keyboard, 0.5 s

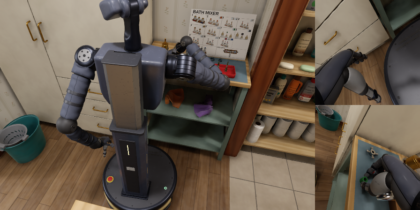R 76 788 1213, -4 100 -5, -82 0 58, 5, tips 15 32 124, 16 59 126, 7 44 70, -10 41 62, -21 39 56. L -334 1264 901, 0 100 0, -16 0 -99, 96, tips 15 12 123, 21 -106 124, 4 -106 125, -13 -107 122, -28 -104 102. Base. Camera 1673, 1 68 73, 100 -1 0

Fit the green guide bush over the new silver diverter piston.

R> d3 r30 w6 e2 x5 middle 0 0 -3 ring 0 1 -2 little -1 1 -2
